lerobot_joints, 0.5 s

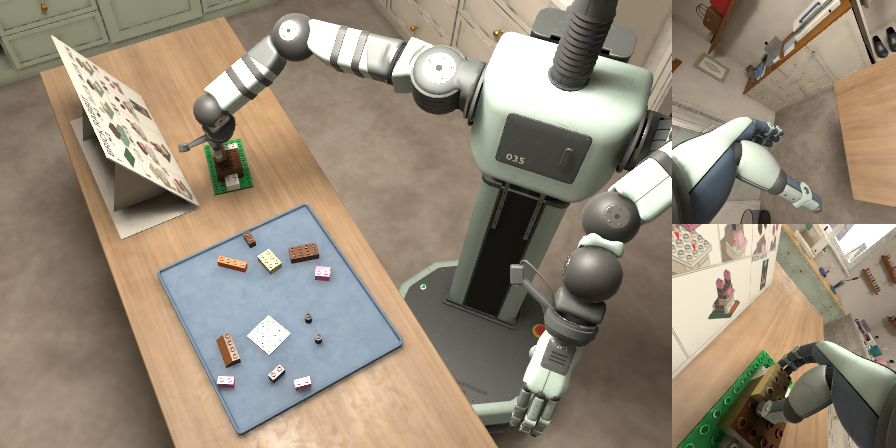R joints 67 96 78 70 74 19 30, 128 -712 64, 1 0 -100, -77 -64 -1, 47, tips 11 7 104, 20 66 105, 5 67 105, -8 36 47. L joints 152 4 31 94 32 -22 -2, 571 91 390, 0 0 -100, -100 0 0, 81, tips 13 10 103, 18 -89 104, 3 -89 105, -11 -90 102. Torso joints 793. Base. Camera 996 -12 1280, -53 -23 -82, -41 91 0
{"right_j1.pos": 67.0, "right_j2.pos": 95.9, "right_j3.pos": 77.6, "right_j4.pos": 70.1, "right_j5.pos": 74.3, "right_j6.pos": 19.0, "right_j7.pos": 29.6, "right_grip.pos": 58, "right_thumb_x.pos": 11.4, "right_thumb_y.pos": 7.3, "right_thumb_z.pos": 104.3, "right_index_x.pos": 19.8, "right_index_y.pos": 66.4, "right_index_z.pos": 104.9, "right_middle_x.pos": 4.5, "right_middle_y.pos": 66.5, "right_middle_z.pos": 105.0, "right_ring_x.pos": -8.5, "right_ring_y.pos": 35.8, "right_ring_z.pos": 46.7, "left_j1.pos": 151.9, "left_j2.pos": 4.2, "left_j3.pos": 31.2, "left_j4.pos": 93.5, "left_j5.pos": 32.3, "left_j6.pos": -21.9, "left_j7.pos": -2.5, "left_grip.pos": 100, "left_thumb_x.pos": 12.6, "left_thumb_y.pos": 10.3, "left_thumb_z.pos": 103.3, "left_index_x.pos": 17.8, "left_index_y.pos": -89.0, "left_index_z.pos": 104.3, "left_middle_x.pos": 3.4, "left_middle_y.pos": -89.5, "left_middle_z.pos": 105.3, "left_ring_x.pos": -10.6, "left_ring_y.pos": -90.1, "left_ring_z.pos": 102.1, "t1.pos": 792.7, "forward.pos": 0.0, "left.pos": 0.0, "turn_left.pos": 0.0}

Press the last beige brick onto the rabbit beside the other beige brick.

{"right_j1.pos": 70.1, "right_j2.pos": 106.7, "right_j3.pos": 83.2, "right_j4.pos": 89.1, "right_j5.pos": 73.9, "right_j6.pos": 29.2, "right_j7.pos": 17.0, "right_grip.pos": 85, "right_thumb_x.pos": 12.5, "right_thumb_y.pos": -1.7, "right_thumb_z.pos": 104.3, "right_index_x.pos": 19.8, "right_index_y.pos": 78.9, "right_index_z.pos": 105.1, "right_middle_x.pos": 5.6, "right_middle_y.pos": 78.9, "right_middle_z.pos": 105.1, "right_ring_x.pos": -8.4, "right_ring_y.pos": 33.9, "right_ring_z.pos": 53.9, "left_j1.pos": 151.9, "left_j2.pos": 4.3, "left_j3.pos": 31.2, "left_j4.pos": 93.6, "left_j5.pos": 32.3, "left_j6.pos": -21.9, "left_j7.pos": -2.5, "left_grip.pos": 100, "left_thumb_x.pos": 12.6, "left_thumb_y.pos": 10.3, "left_thumb_z.pos": 103.3, "left_index_x.pos": 17.8, "left_index_y.pos": -89.0, "left_index_z.pos": 104.3, "left_middle_x.pos": 3.4, "left_middle_y.pos": -89.5, "left_middle_z.pos": 105.3, "left_ring_x.pos": -10.6, "left_ring_y.pos": -90.1, "left_ring_z.pos": 102.1, "t1.pos": 792.8, "forward.pos": -0.1, "left.pos": 0.1, "turn_left.pos": 0.0}
